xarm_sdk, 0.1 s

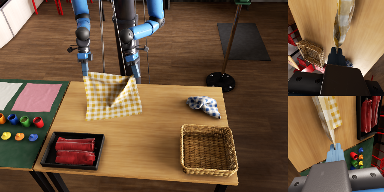R 419 -90 227, 45 7 -89, 88 12 46, 2. L 380 204 228, 38 31 -87, -92 1 -40, 3. Base. Camera 1403 510 1156, -67 -18 -72, -22 97 -3
right.set_servo_cartesian([419.3, -89.5, 226.9, 152.7, -0.2, 97.9])
right.set_gripper_position(18)
left.set_servo_cartesian([380.5, 204.1, 228.5, -155.3, 16.6, -83.0])
left.set_gripper_position(24)
base.move(0.0, 0.0, 0.0)

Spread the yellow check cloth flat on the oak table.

right.set_servo_cartesian([392.8, -93.1, 209.9, 155.3, 0.0, 97.9])
right.set_gripper_position(0)
left.set_servo_cartesian([354.8, 200.6, 211.4, -157.0, 15.8, -83.0])
left.set_gripper_position(0)
base.move(0.0, -0.1, 0.0)
